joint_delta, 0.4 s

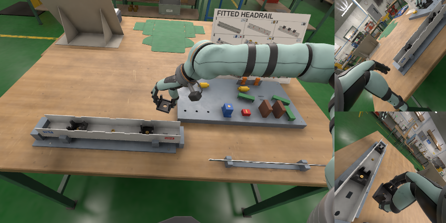R joints 84 73 -75 117 98 -54 29, 484 -144 86, 0 -1 -100, 63 78 -1, 38, tips 12 14 105, 20 64 105, 5 64 105. L joints 59 112 -54 128 109 -47 25, 424 337 132, 0 0 -100, -90 43 0, 81, tips 13 10 103, 18 -89 104, 3 -90 105. Torso joints 229. Base. Head -18 42. Camera 146 -25 465, 61 -23 -76, -30 -95 4

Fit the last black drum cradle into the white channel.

R559294487407520477464486t503535488i498482496m500482494 L499501499501500502499500
